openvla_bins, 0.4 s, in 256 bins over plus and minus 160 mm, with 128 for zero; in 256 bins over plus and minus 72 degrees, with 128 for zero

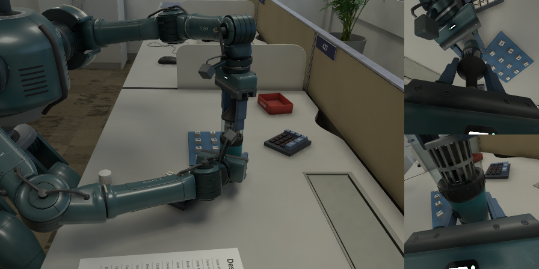R 76 51 954, 33 -21 92, 94 18 -29, 53. L 72 -35 889, -2 89 45, -42 -41 81, 53. Base. Camera 528, 2 -89 -45

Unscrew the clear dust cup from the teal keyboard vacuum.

128 128 128 128 128 128 101 128 128 128 129 48 88 100 128 128 128
